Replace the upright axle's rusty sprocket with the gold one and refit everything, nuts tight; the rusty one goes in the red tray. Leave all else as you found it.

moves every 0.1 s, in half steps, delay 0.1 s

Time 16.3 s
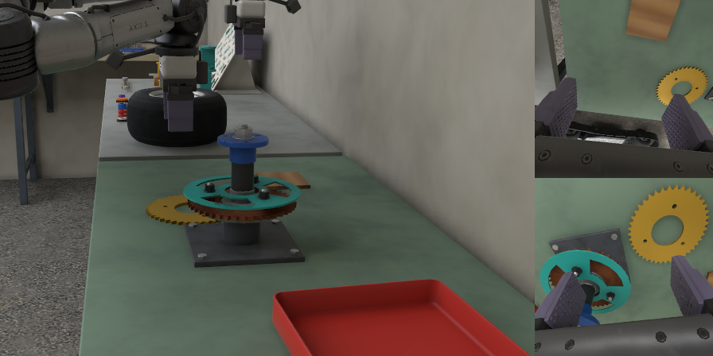C515 R466557544500600500480500598094e416523480 L492538631500600500520500402094e452503702

hold
B500497499
B500488497
B500476494
B500464491
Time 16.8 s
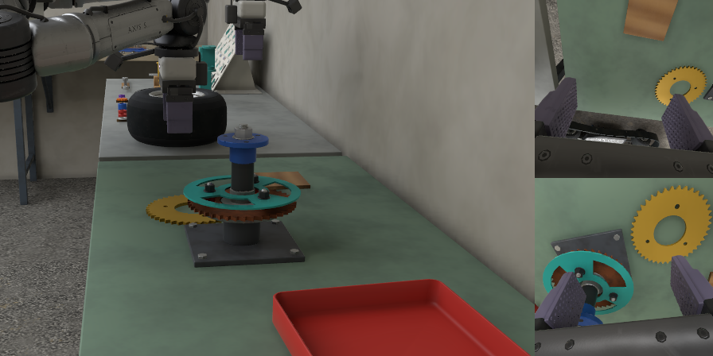C515 R466557539500600500481500598094e416523475 L493538626500600500519500402094e454503696

B501454488
B501446486
B501441484
B503438484
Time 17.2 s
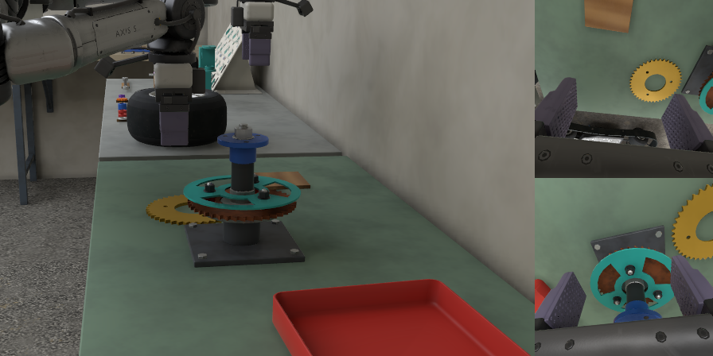C515 R468557511500600500485500599094e415523450 L498538597500600500515500401094e462503670

B504436483
B504438484
B504442485
B505448486
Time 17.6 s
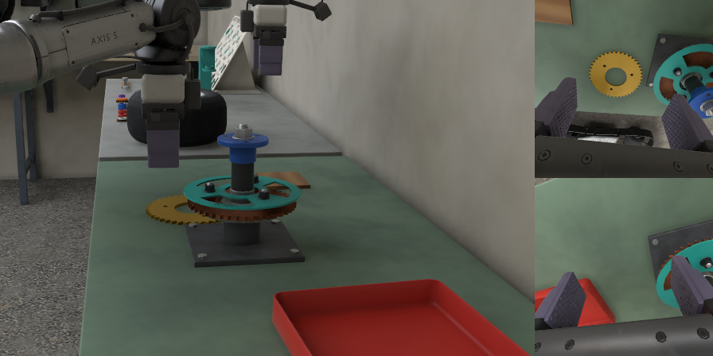C515 R469557479500600500490500599094e413523421 L503538563500600500510500401094e471503638

B505456488
B504466491
B503477494
B501488497
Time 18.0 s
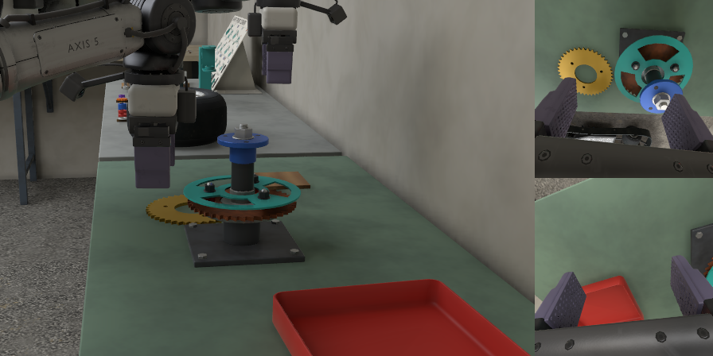C515 R470557460500600500493500600094e412523404 L506538543500600500507500400094e477503619

hold
hold
hold
hold
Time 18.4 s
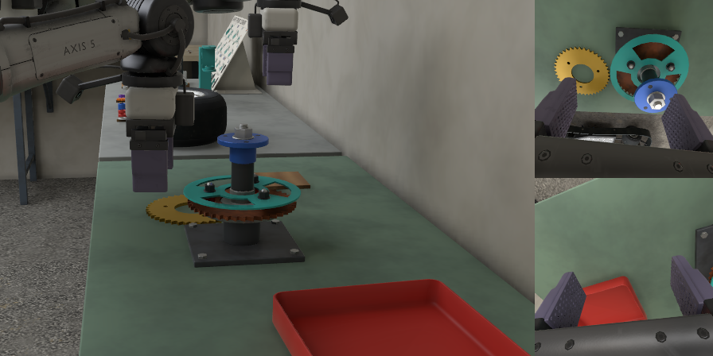C515 R470557460500600500493500600094e412523404 L506538544500600500507500400094e477503619

hold
hold
hold
R511494505500486500500 L498500498500516500476
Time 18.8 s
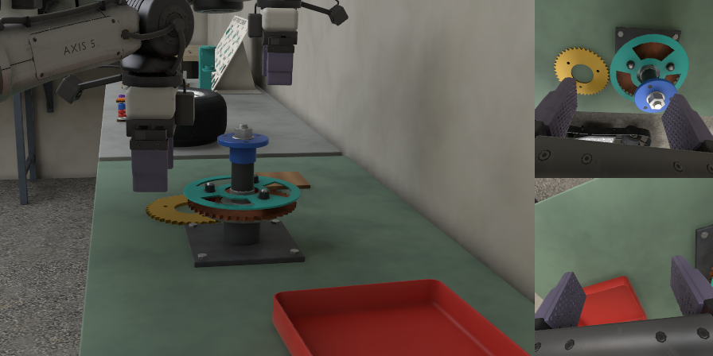C515 R470557460500600500493500600094e412523404 L506538543500600500507500400094e477503619

R523488510500468500500 L495500492500538500500
R542480518500446500500e555548528 L493502489500566500500
R559472526500426500500e574524531 L490502485500588500500
R567466529500414500500e577490526 L490502483500600500500
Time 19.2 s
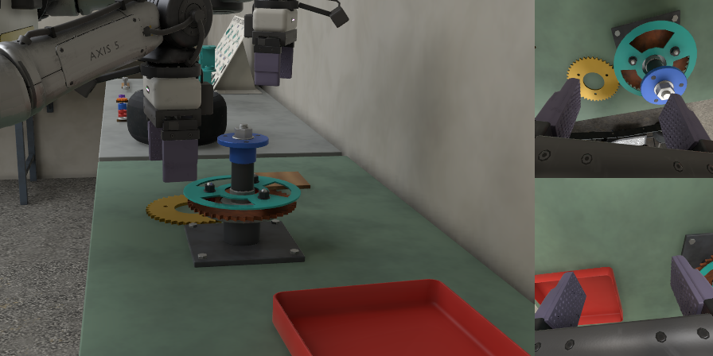C515 R478553464500600500455500589094e423531409 L505538541500600500461500408078e477503617

R567464527500412498500e573474527 L490502481500604500500
R565466529500412498500e569468527 L488504481500604500500
R566466531500412500500e565456525 L486504483500606500500
R567466529500412500500e563450530 L488502483500606500500
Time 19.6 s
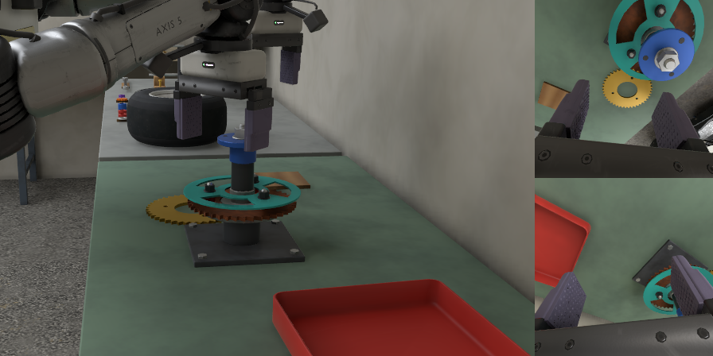C515 R493545470499600500409499542094e439523414 L502539537500600500407500464070e477504614

R567466527500412498500e555450528 L490502481500606500500
R559470524500420498500e549464531 L488502481500604500500
R548474521500432500500e541468528 L488502481500604500500
R534482517500454500500e526474517 L488504483500604500500
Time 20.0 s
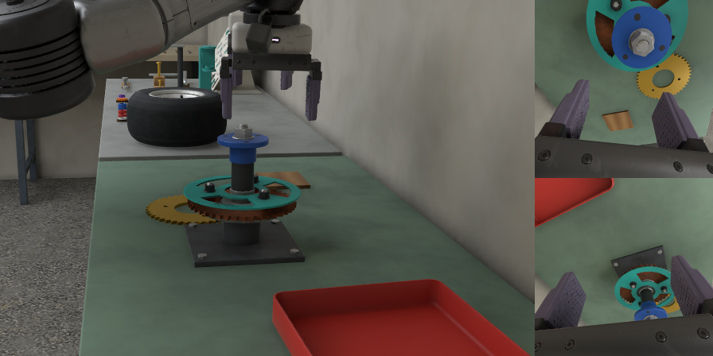C515 R506539476499600500402499483094e450514421 L500539533500600500409500542070e477504610

R521488510502474498500e515492512 L488504483500606500500
R508496503500488498500e504500504 L486502481500606500500
R502500500500496500500 L488502481500604500500
R500500500500498500500 L488504481500606500500
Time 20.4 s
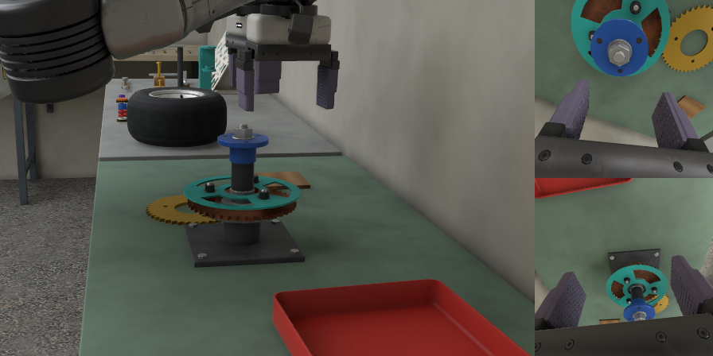C515 R509537477500600500405500470094e452513422 L497540529500600500467500594070e477505607

L488502483500604500500
L490504485500594500500e499498490
R500500500 L491502487500580500500e499496492
L493500491500554500500e499498494
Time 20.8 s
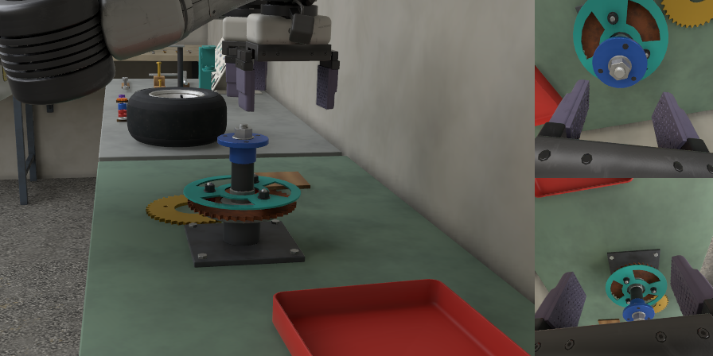C515 R509537477500600500405500470094e452513423 L494541525500600500537500593070e477505605

L497500494500532500500
L500502498500516500500
L498500498500506500500
hold
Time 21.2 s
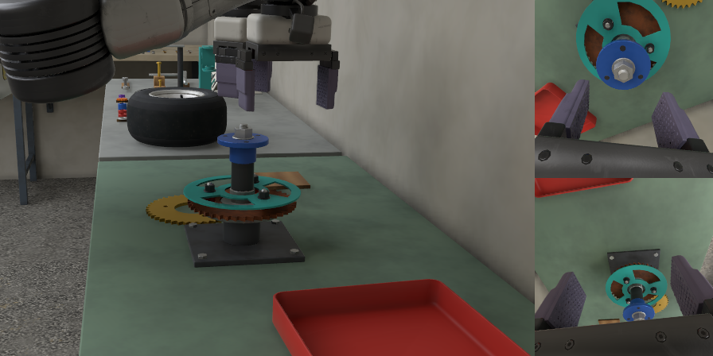C515 R509537477500600500405500470094e452513423 L494541525500600500551500586070e477505604

hold
hold
L500512500500492500474
L500524500500482500500
L500536500500474500500
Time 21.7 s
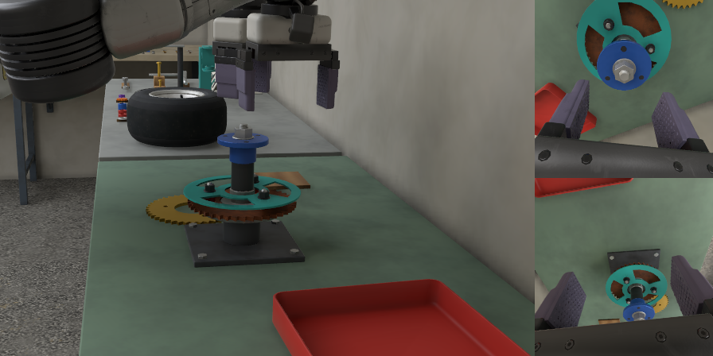C515 R509537477500600500405500470094e452513423 L494542524500600500548500588070e477506604

L500544502500470500500
L500546502500476500500
L500546500500486500500
L500538500500494500500
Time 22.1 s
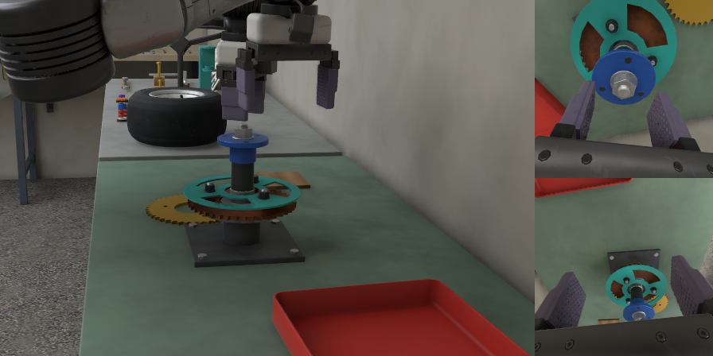C515 R509537477500600500405500470094e452513423 L494552525500600500530500595049e477512604

L500528500500498500471
L500514500
L500504500
hold
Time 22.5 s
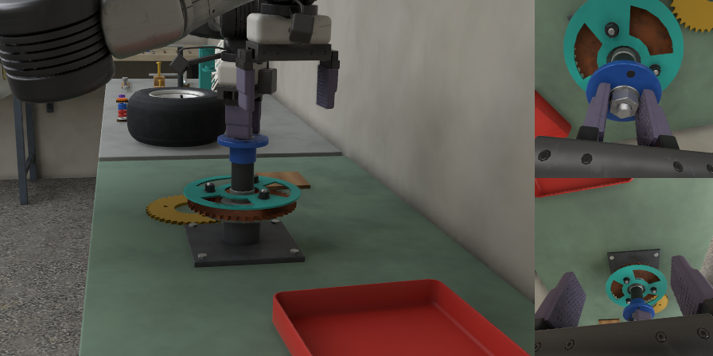C515 R509537477500600500405500470094e452513423 L494557525500600500529500596026e477514604

L500500500500498500500
L500500500500486500500
L500500500500468500500
L500500500498436500500e500500502
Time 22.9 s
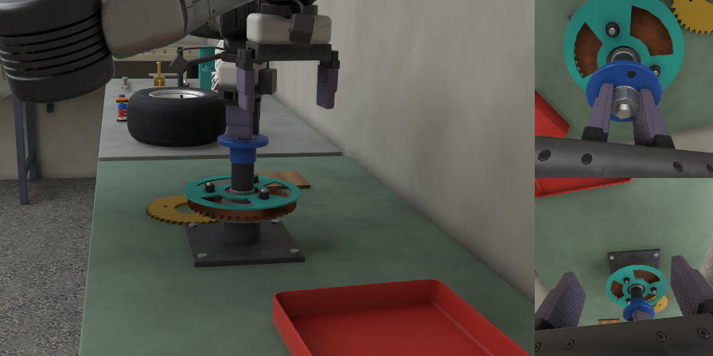C515 R509537477500600500405500470094e452513423 L494557525500600500521500598025e477515604

L500500500498406500500
L500500500500394500500
L500500500500390500500
L500500500498390500500e500504502
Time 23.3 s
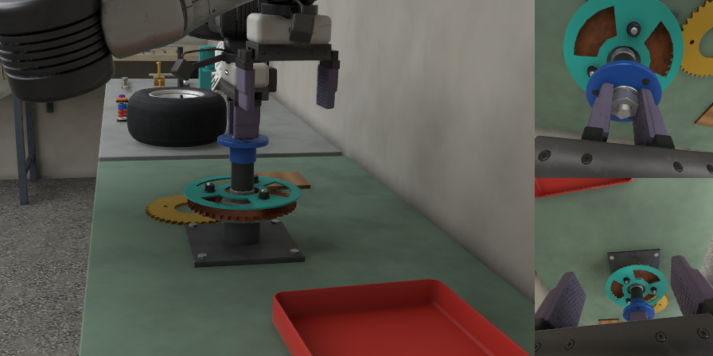C515 R509537477500600500405500470094e452513423 L494557525500600500453500588025e476516604

L500500500500390500500
L500500500500390498500
L500500500500388498500
L500500500500390498500
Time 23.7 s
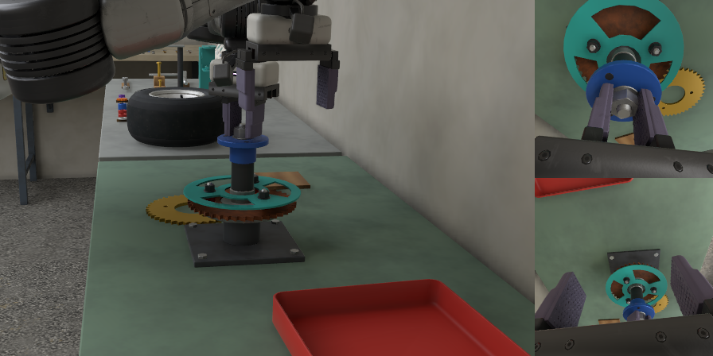C515 R509537477500600500405500470094e452513423 L494557525500600500403500524025e476517604

L500500500500390498500e500504498
L500500500500388498500
L500500500500390498500
L500500500500390498500
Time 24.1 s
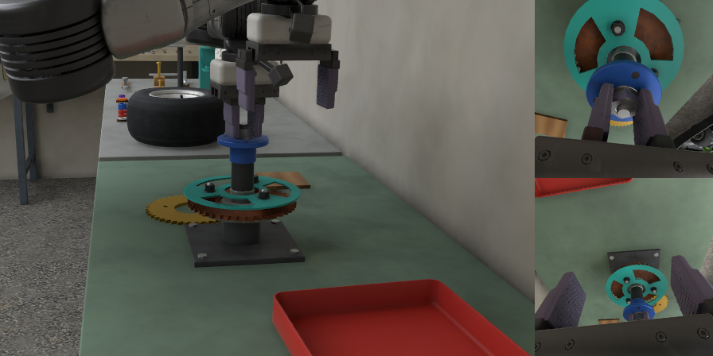C515 R509537477500600500405500470094e452513423 L494557525500600500417500444025e476520604

L500500500500390498500
L500500500500390498500e500506496
L500500500500390498500
L500500500500390500500
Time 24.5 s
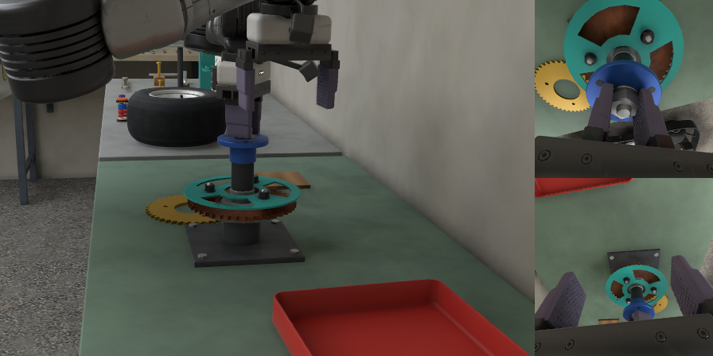C515 R509537477500600500405500470094e452513423 L494557525500600500487500401025e476522604

L500500500500390500500
L500500500502390500500e500494502
L500500500502398500500e504480500
L500500500502434500500
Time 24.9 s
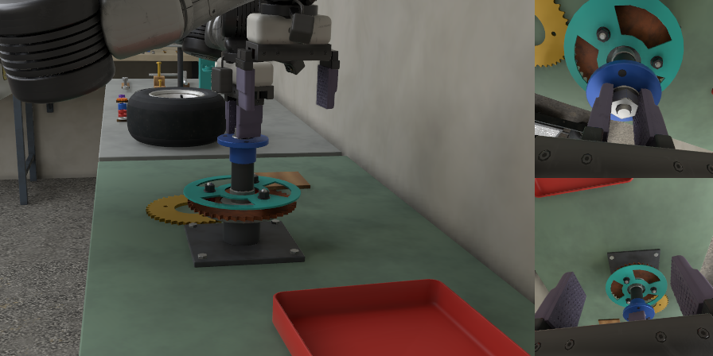C515 R509537477500600500405500470094e452513423 L494557525500600500564500423025e476522604

hold
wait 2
L500500500502500500511
hold
hold
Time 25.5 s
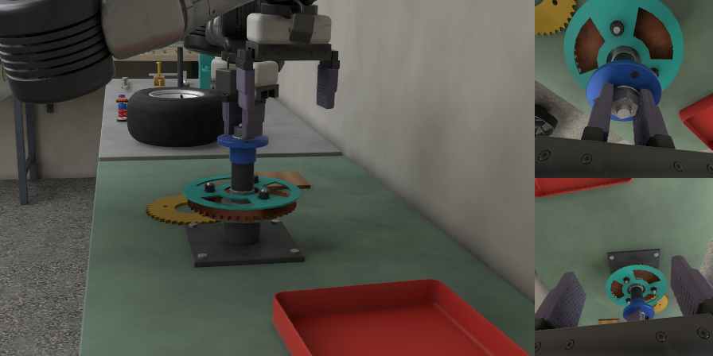C515 R509537477500600500405500470094e452513423 L494557525500600500578500437025e476522604

hold
hold
L500500500500500500500
L500500500500526500500
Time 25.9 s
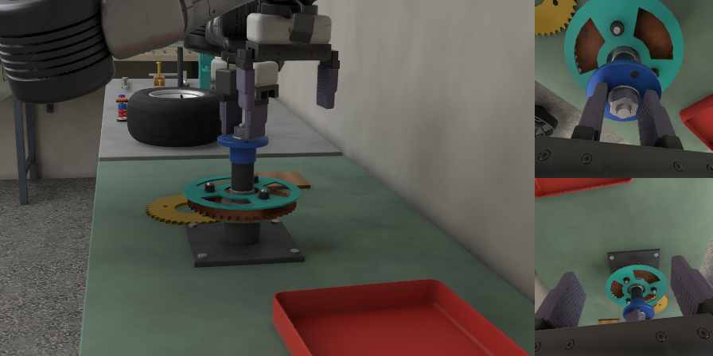C515 R509537477500600500405500470094e452513423 L494557525500600500578500437036e476522603

L500500500500570500500
L500498500500600500500
L500498500500608500500e502482504
L500500500500610500500
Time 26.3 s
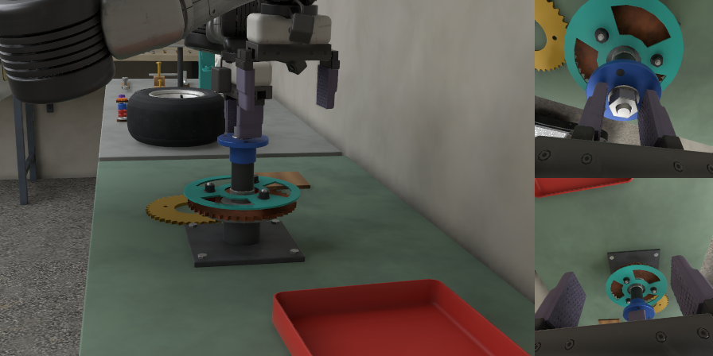C515 R509537477500600500405500470094e452513423 L494556525500600500522500403036e476520604

L502500500500610500500
L500500500500608500500
L500500500500610500500
L500500500502610500500e500486504
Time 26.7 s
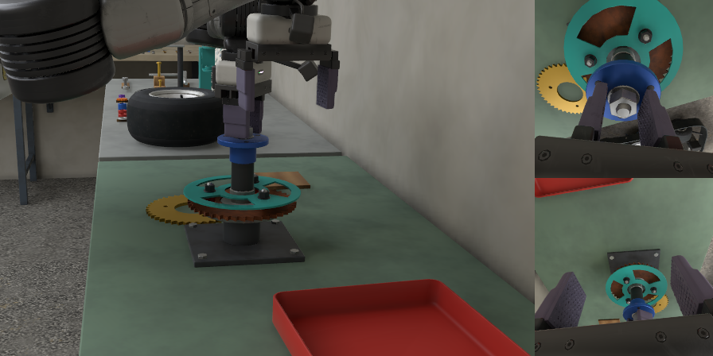C515 R509537477500600500405500470094e452513423 L494557525500600500443500418036e476518604

L500500500502610500500
L500500500500610500500
L500502500500610500500
L500500500500610500500
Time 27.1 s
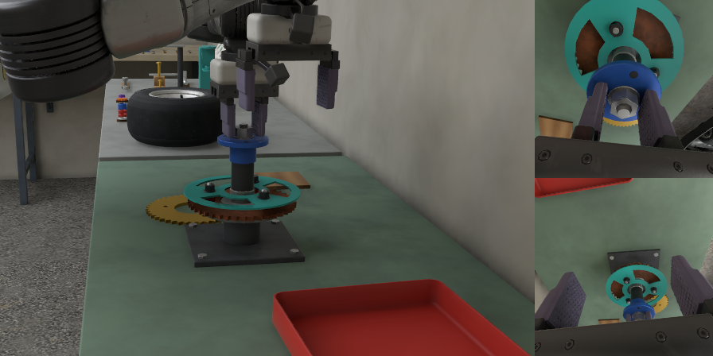C515 R509537477500600500405500470094e452513422 L494557525500600500401500488036e476516604

L500500500500610500500e502486500
L500500500500610500500
L500498500500610500500
L500500500500610500500
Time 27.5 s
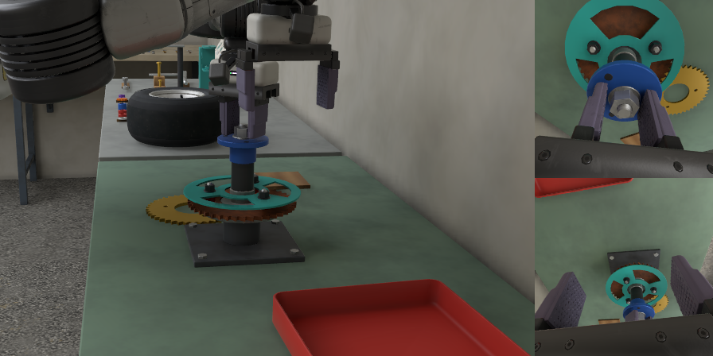C515 R509537477500600500405500470094e452513423 L494557525500600500425500566036e477514605

L500500500500610500500
L500500500500608500500
L500500500500610500500e500492502
L500500500500584500479
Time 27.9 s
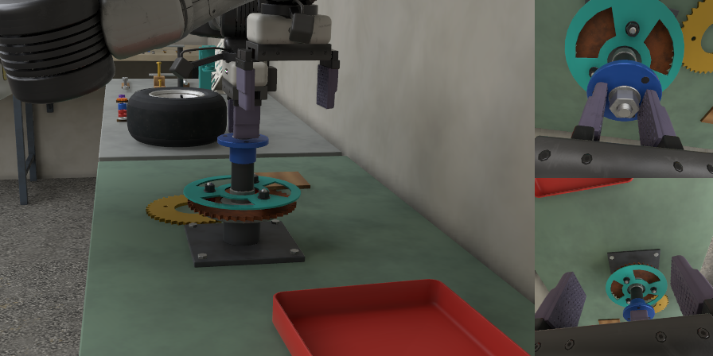C515 R509537477500600500405500470094e452513423 L494557524500600500498500600036e477513605

L500500500500540500500
L500500500
hold
hold
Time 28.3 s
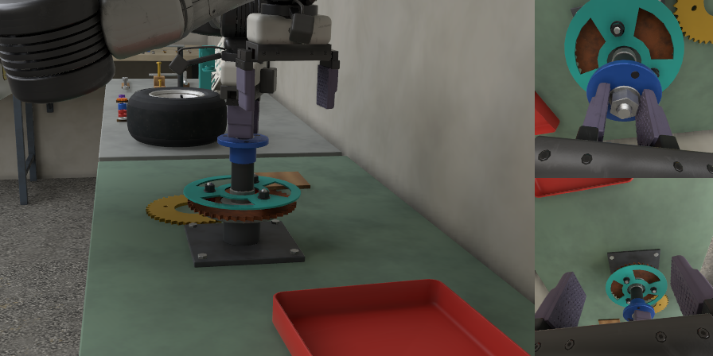C515 R509537477500600500405500470094e452513423 L494557525500600500516500599026e477513605

hold
L500500500500476500500
L500500500500430500500
L500500500500400500500e500500500
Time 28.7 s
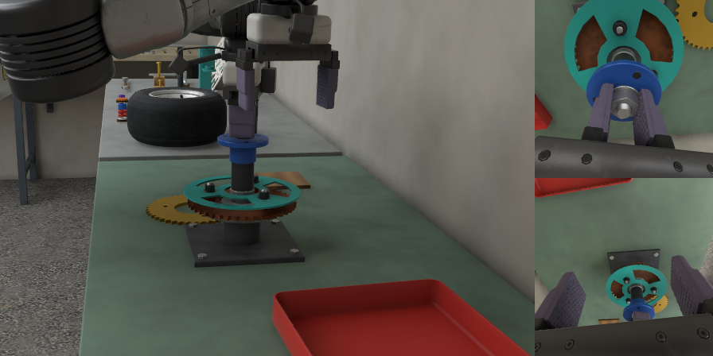C515 R509537477500600500405500470094e452513423 L494557525500600500491500600025e477514605

L500500500500392500500
L500500500500390500500
L500500500500390500500
L500500500500390500500
